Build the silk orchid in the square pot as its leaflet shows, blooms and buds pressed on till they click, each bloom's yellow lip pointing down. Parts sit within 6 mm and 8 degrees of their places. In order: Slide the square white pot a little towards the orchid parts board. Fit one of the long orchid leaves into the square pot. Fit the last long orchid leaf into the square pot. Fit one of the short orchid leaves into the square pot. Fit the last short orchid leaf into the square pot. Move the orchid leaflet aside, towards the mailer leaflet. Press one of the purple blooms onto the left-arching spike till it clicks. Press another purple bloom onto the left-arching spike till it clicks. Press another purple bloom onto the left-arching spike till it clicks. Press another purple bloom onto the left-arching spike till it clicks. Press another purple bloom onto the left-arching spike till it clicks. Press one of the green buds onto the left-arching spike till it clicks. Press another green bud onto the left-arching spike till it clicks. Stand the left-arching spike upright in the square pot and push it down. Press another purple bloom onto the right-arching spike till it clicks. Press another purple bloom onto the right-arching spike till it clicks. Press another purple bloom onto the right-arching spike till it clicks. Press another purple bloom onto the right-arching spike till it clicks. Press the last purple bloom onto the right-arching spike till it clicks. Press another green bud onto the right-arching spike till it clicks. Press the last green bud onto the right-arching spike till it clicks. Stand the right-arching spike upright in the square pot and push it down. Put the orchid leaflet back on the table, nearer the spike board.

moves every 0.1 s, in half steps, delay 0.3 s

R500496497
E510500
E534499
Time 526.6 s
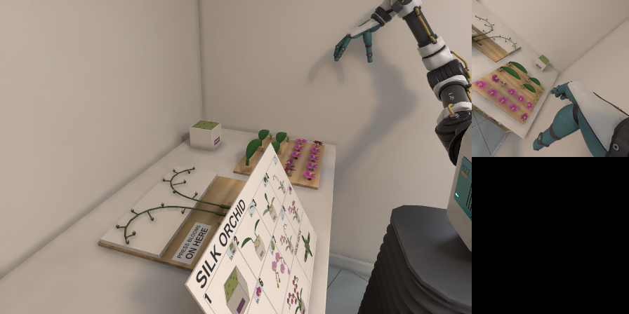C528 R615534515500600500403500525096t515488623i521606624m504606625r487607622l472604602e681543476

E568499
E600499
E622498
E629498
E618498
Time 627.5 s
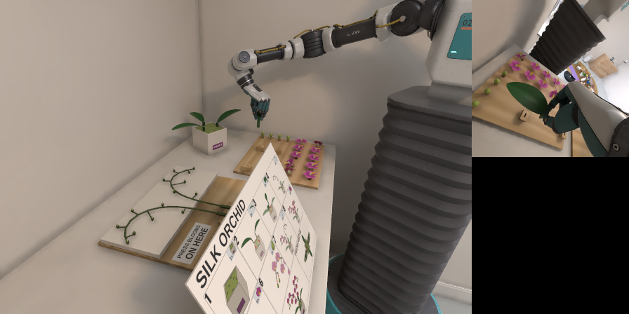C528 R527588514498600495588499452001t515534624i516556625m506545563r490542556l478542551e580518533

R458444475500542500500
R458450475500542500500
R458454475500540500500
R457458473502540499500
R457462473502540499500
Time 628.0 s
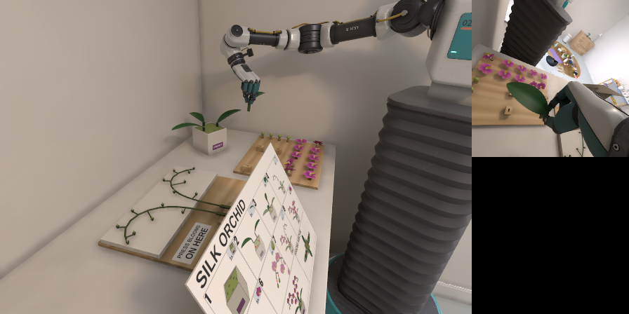C528 R515571508498600496566498425001t515534624i516556625m506545563r490542556l478542551e576518529

R457464473502540499500
R457466473500540500500
R457468473500542500500
R458472475500540500500
R458474475502540499500
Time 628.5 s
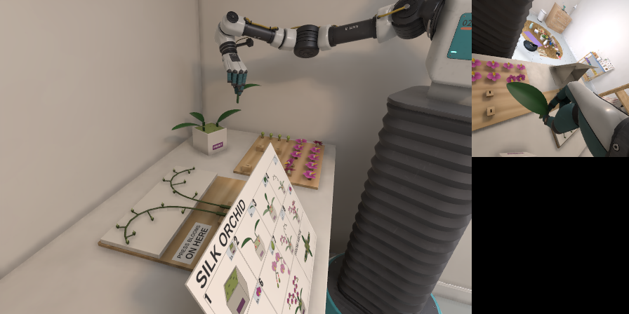C528 R504562502499600497537498407001t515534624i516556625m506545563r490542556l478542551e571520521

R457476473502540499500
R457476473501542502500
R457478473501542502500
R458480475502540499500
R458482475502540499500
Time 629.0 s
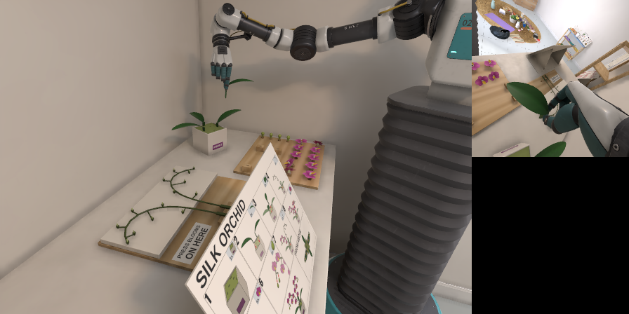C528 R492556495499600498503498400001t515534624i516556625m506545563r490542556l478542551e567521514

R457484473502540499500
R458488475501540502500
R459490474500540500500
R462492477502536499500
R469496480502530499500
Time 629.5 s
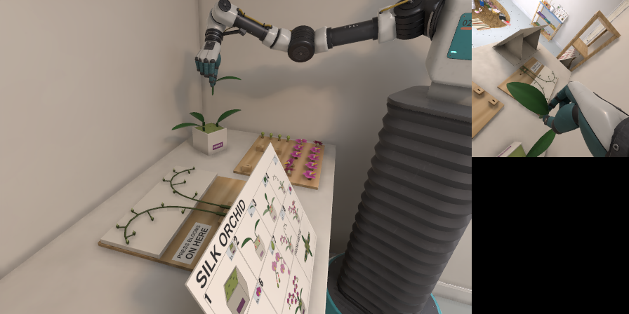C528 R479552489500600499466499406001t515534624i516556625m506545563r490542556l478542551e563521505

R479500485501522502500
R487504489501516502500
R496502495
R501498498501504502500
hold
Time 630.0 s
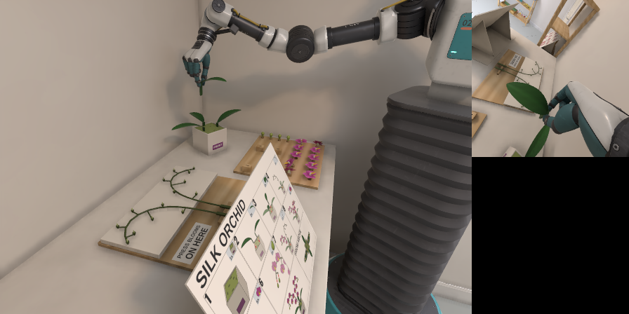C528 R471553485500600500445500417001t515534624i516556625m506545563r490542556l478542551e560520498

hold
R506496500500500500500
hold
hold
hold
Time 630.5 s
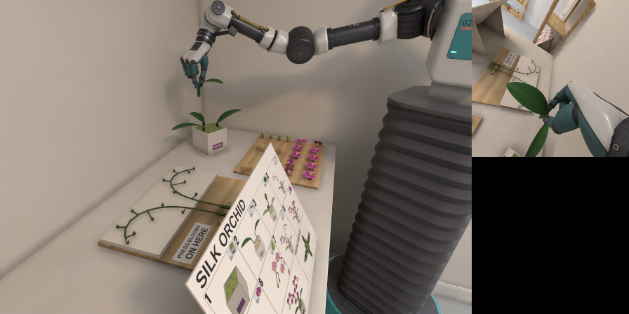C528 R471553484500600500443500418001t515534624i516556625m506545563r490542556l478542551e560521497

hold
Rt503514496i502486495r500501500
R508496500
R510496499
hold
hold
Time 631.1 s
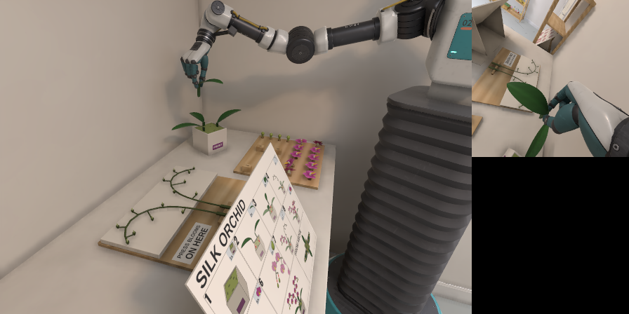C528 R471553484500600500443500418001t516534624i516556626m506545563r490543556l478542551e560521497

hold
B500500499
B500500489
B499499471
B499499455
R508494504 B499499448
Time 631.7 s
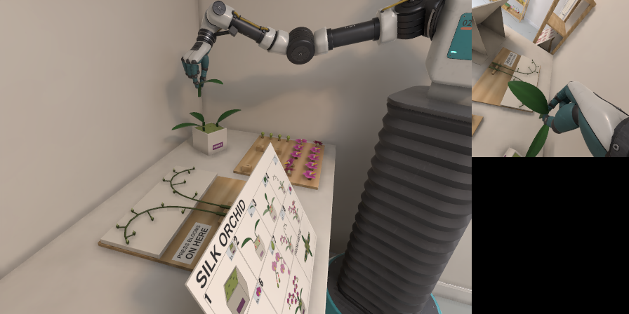C528 R472553488500600500441500419001t516534624i516556626m506545563r490543556l478542551e561521499

B499499451
B499499463
B500500482
hold
hold
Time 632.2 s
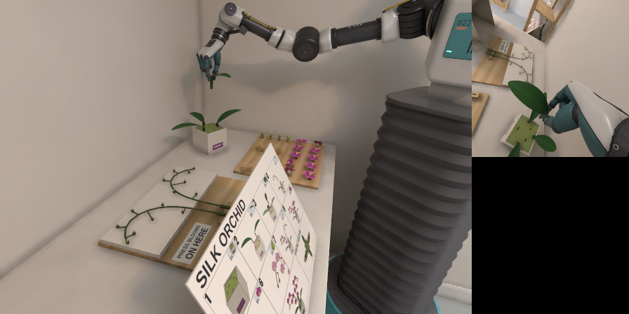C528 R481553519500600500430500429001t516534624i516556626m506545563r490543556l478542551e571521517

hold
hold
hold
hold
Rt501514495
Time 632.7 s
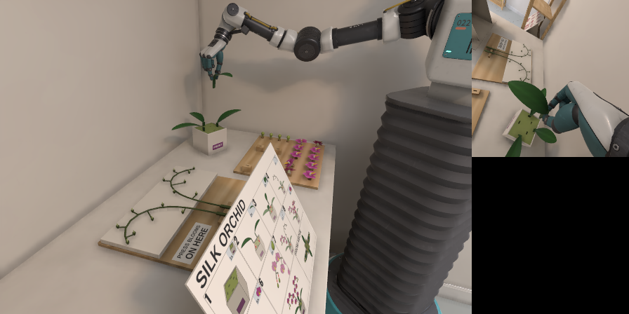C528 R481553519500600500429500429001t516534624i516556626m506545563r490543556l478542551e572521517

hold
hold
R505500497
R506508499e497508499
R506522499e497522499
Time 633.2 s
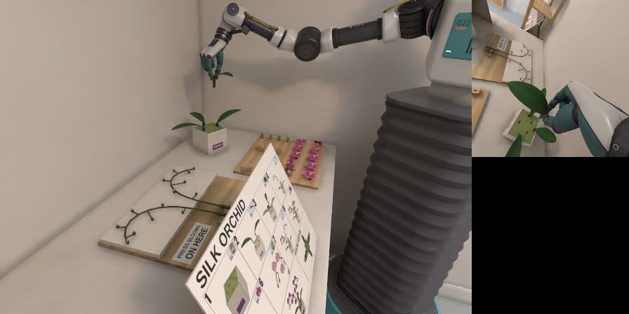C528 R481553520500600500429500429001t515535624i516556626m506545563r490543556l478542551e572521517

R506538499e497538499
R505548497e497546499
R505552497e498550501
R505548497e498548501
R506542499e498544501
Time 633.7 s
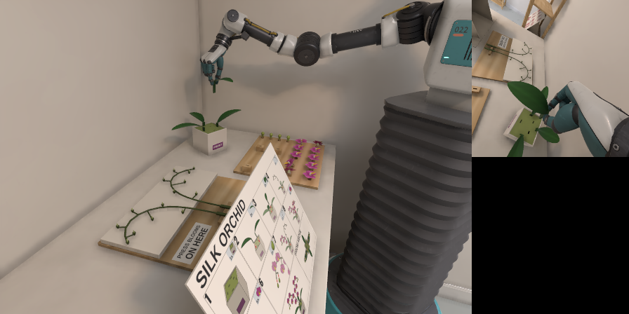C528 R482561520500600500429500429001t515535624i516556626m506545563r490543556l478542551e572528517

R506536499e496540500
R506536499e496542500
R505538497500500500500e496544500
R505542497e496546502
R504540498e496544502
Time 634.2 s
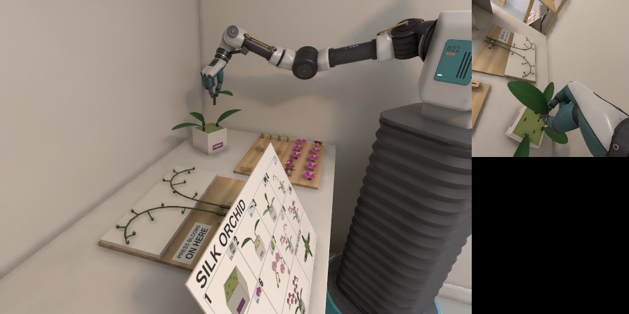C528 R481573520500600500429500429001t515535624i516556626m506545563r490543556l478542551e572540518

R504538500e497544504
R506540499e498546505
R506540499e499548507
R505536497e498546505
R506528499e496542506
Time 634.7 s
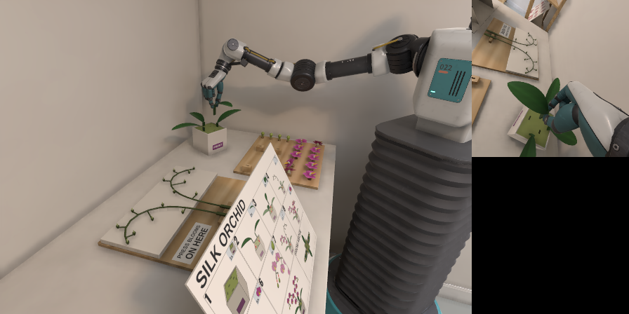C528 R481584520500600500429500429001t515535624i516556626m506545563r490543556l478542551e572553520

R506514499e498530505
hold
hold
hold
hold
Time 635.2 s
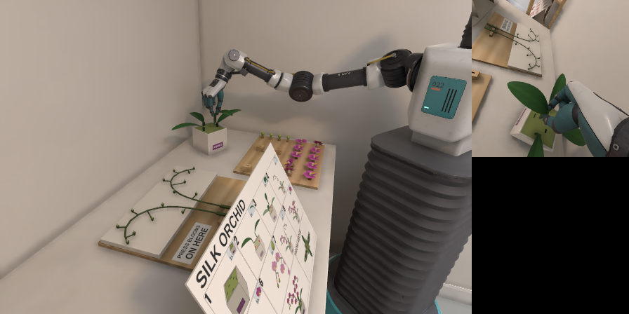C528 R482591520500600500429500429001t515535624i516556626m506545563r490543556l478542551e572562522

R504500498
hold
R501506497496500497500
R500518496491500495500
R499526494491502495500
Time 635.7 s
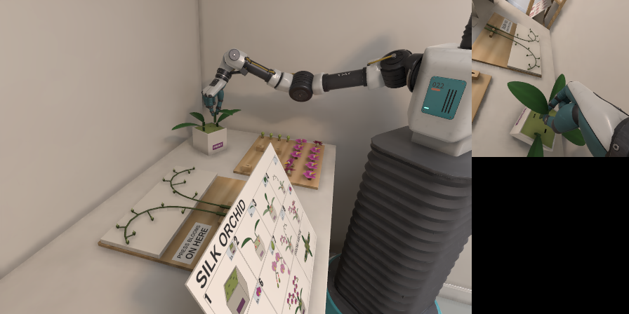C528 R482591520500600500429500429001t515535624i516556626m506545563r490543556l478542551e572561521

R502526495492502497500
R505522497
R505518497497500499500
R504514500
R504508498
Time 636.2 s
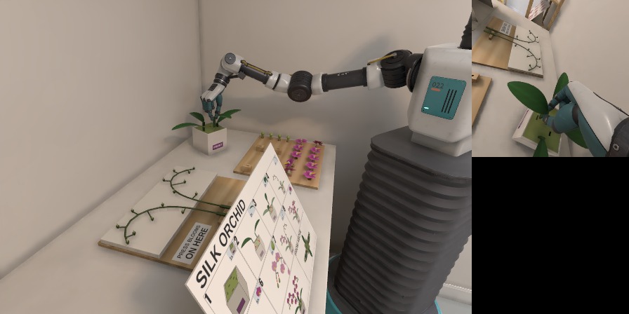C528 R481596519503600494429498430001t515535624i516556626m506545563r490543556l478542551e570561518

R506508499
R506508499
R506504499
hold
hold
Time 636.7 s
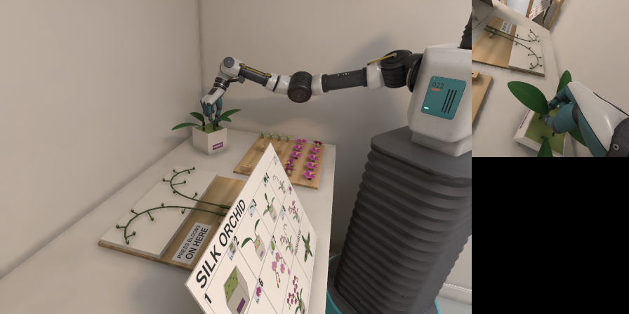C528 R481600519504600493429498430001t515535624i516556626m506545563r490543556l478542551e570562518

hold
R506506499
R506518499
R505524497
R505522497
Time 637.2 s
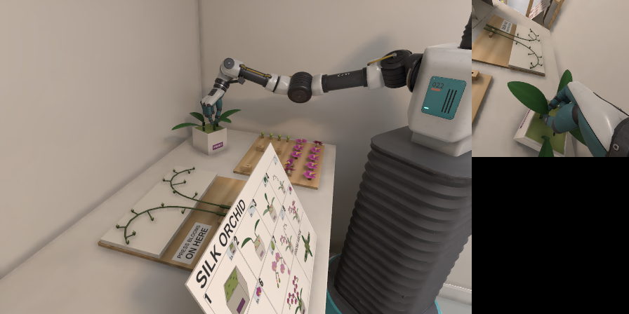C528 R481601519504600494429498430001t515535624i516556626m506545563r490543556l478542551e570562518

R505518497
R505512497
R505506497
hold
hold
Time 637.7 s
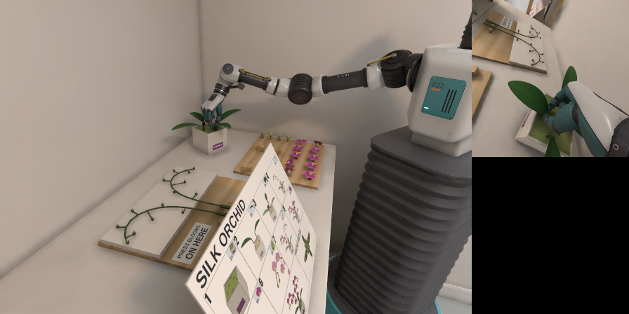C528 R481606519503600493429498430001t515535624i516556626m506545563r490543556l478542551e570563517

R505502497t501510497i502489496
Rt500503499i501496499
Rt500499500i500501500
Rt500497500i499503500
R505500497t500496500i499505500
Rt500494500i499509499m500498503r500498503l500499501
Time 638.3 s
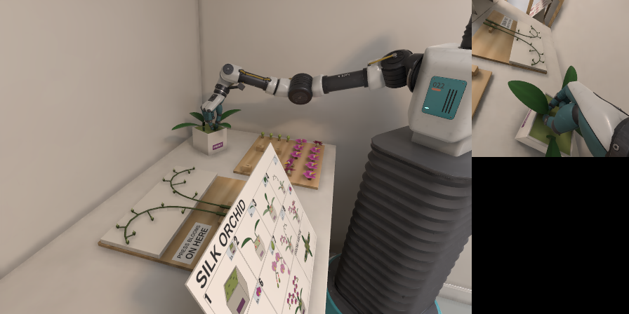C528 R481606519503600493429498430003t515533624i516557626m506545563r490543556l478542551e570563517

Ri499510499m500499504r500499503l501498505
Rt500499500m500499508r500498507l500499504
R506488499i500501500m500500505r500499505l500499503
R506476499i500498501r500500504l500500502
R506460499m500500502r500500502
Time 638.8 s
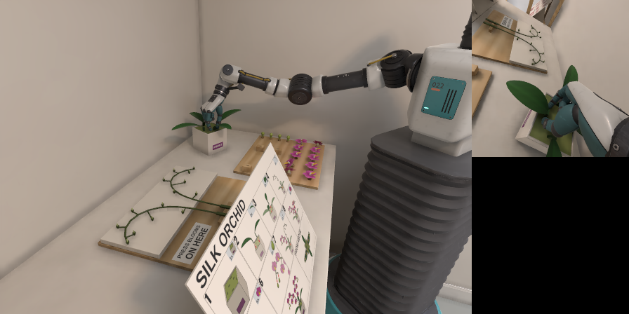C528 R480607519504600493429498430013t515527624i515567625m506544567r490541560l478540555e570563517

R506446499i500498500m500500502r500500502l501500502
R504442500m500500502
R504446500m500500502r500499501l500500502
R506458499m500500502
R506468499m500500502r500500501
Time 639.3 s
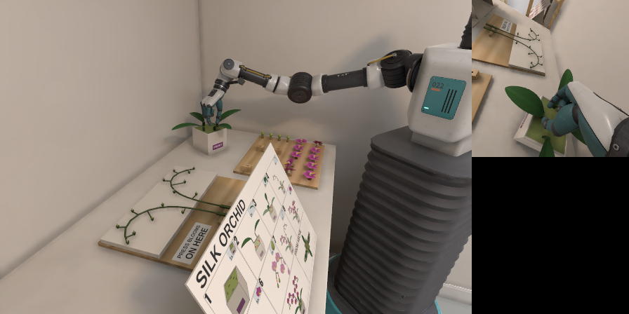C528 R480597519503600494429498430011t515528624i515565625m507543572r490541565l479540558e570561518

R506478499
Rl501499501
hold
hold
Rt500499501i500502501m500500501
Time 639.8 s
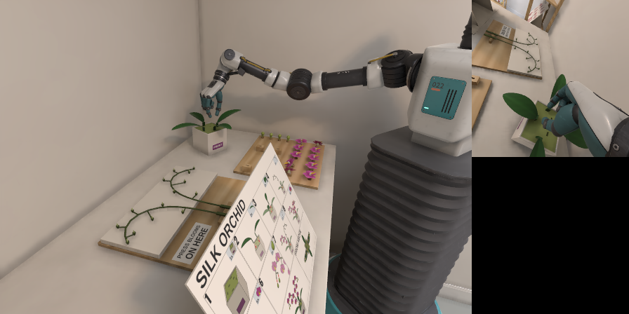C528 R480592519504600493429498430011t515528624i515565625m507543574r490540566l478539559e569558517

Rt500491502i500512502m499501511
Rt500477502i502525502m498514535
Rt500466499i505532499m497543547
Rt500469497i507526497m499557537
Ri507516497m502542517
Ri504507498m502525501
hold
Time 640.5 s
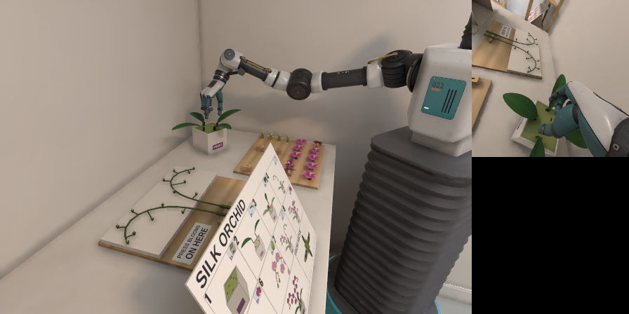C528 R480592519504600493429498430066t515501626i518595627m504569619r490540566l479539560e569558517

hold
R508492489503506496500t500511502i500488501m500488500
R513488480505514491500t500511501
R516488470508522485500t500514501i500489500m500488500
R521490465511528481500t500510500i500491499m500488500
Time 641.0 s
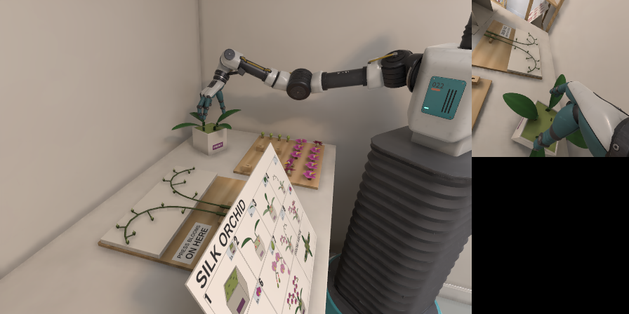C528 R480592519504600494429498430096t515488623i524604625m506605625r490540566l479539560e569559517

R521492461513532480500t500511500i500490500m500488500
R521494461512532479500t500511500i500489500m501488500
R519496462512532479500t500510500i500488500m501488500
R519496462514532478500t500510500i500489500m500489500
R521496461514532478500t500509500i500494500m500495500
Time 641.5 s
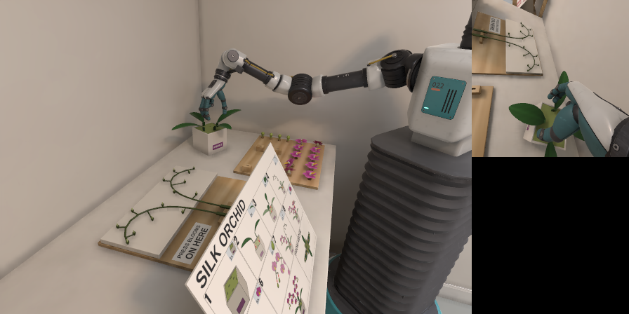C528 R484590512517599500416514447060t515508625i523584626m506583625r490540566l479539560e570565515

R521496461514532478500t500504500
R519500462512530479500t501503499i500496499m500496499r500500499l500500499
R519500462512530479500t500503500i500497500m500498500r499500500l500501500
R519502466511528481500t500504499r500500499
R517500472510524484500t500502500r500500501
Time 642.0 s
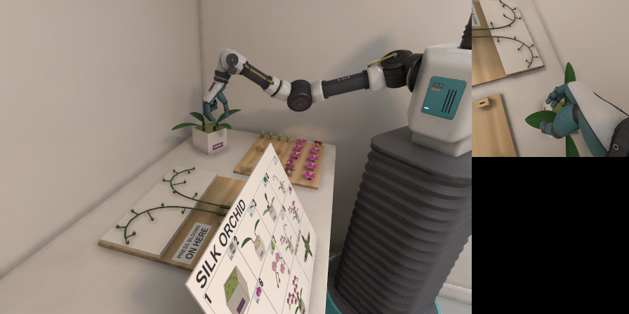C528 R489590503536593503410535474037t515520625i523572626m507572625r490540566l479539560e566567502

R513502480507518488500r501500500
R511502486506512490500r500499500l500499500
R507502492r499500500
R505498496502502499500
hold
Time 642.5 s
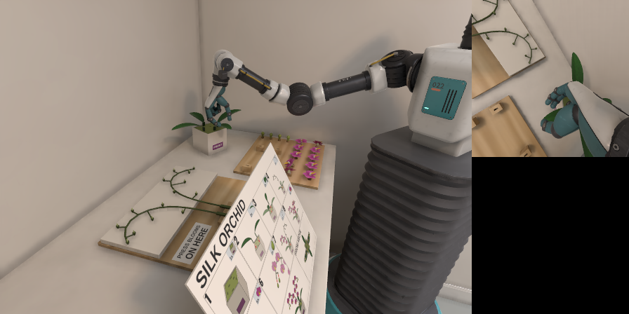C528 R493591496549587501413549496031t515524624i523570626m506570625r491540566l479540560e564567493

hold
Rr501500500
hold
hold
R502496499
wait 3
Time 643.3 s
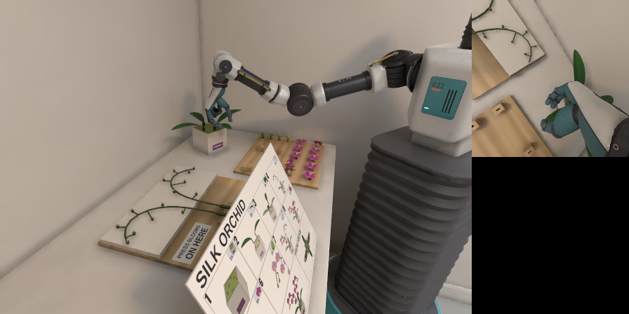C528 R493592495550587501413550498031t515524624i523570626m506570625r490540566l479539560e564567492

R504494500
R504482500e500482500
R504468500e501464497
R504452498e503446496
R504444498e502438495
R504438500e499434494
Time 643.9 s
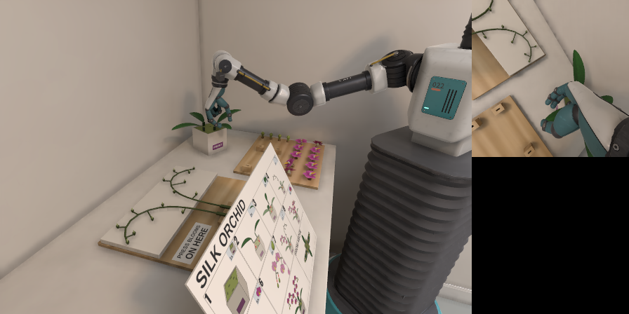C528 R493590495550587501413550498031t515524624i523570626m506570625r490540566l479539560e563564492

R504444500e500438496
R504452498e501444497
R504456498e503446496
R504456498e502446499
R504454500e502444499
